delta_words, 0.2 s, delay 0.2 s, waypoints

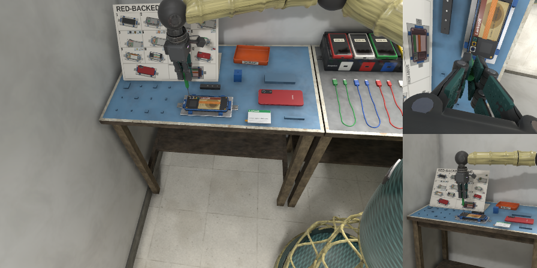R -118 627 728, 1 100 1, -21 1 -98, 6. Base. Camera 1585, -8 81 59, 100 9 0

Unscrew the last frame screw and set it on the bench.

R up 4 cw 13 close 6 B500500500
